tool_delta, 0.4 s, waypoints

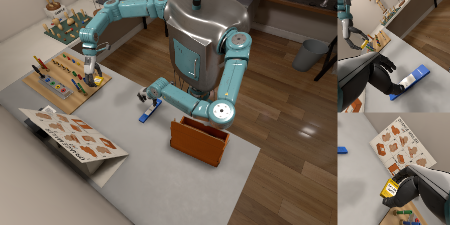R -423 689 678, 0 100 0, -26 0 -97, 55, tips 15 12 124, 21 82 126, 4 82 125. L -144 766 578, 0 100 0, 82 0 -57, 52, tips 15 -13 124, 21 -81 126, 4 -81 125. Base. Camera 853, -4 83 55, 100 5 0

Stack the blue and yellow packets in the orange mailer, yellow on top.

R500500500500500500486t500511499i500493499m500497500 L499501573500500500501t500501500i500499500m500500500
